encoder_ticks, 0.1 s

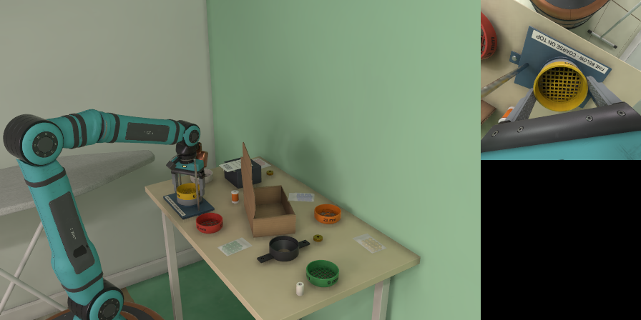R joints -13 -13 123 1 70 -19, 493 103 58, -1 2 -100, -52 85 2, 96. Camera -273 -1287 870, 54 74 -41, 80 -60 -3
1902,1904,3447,2061,2844,1832,96

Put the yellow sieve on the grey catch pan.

1902,1905,3447,2061,2843,1831,110
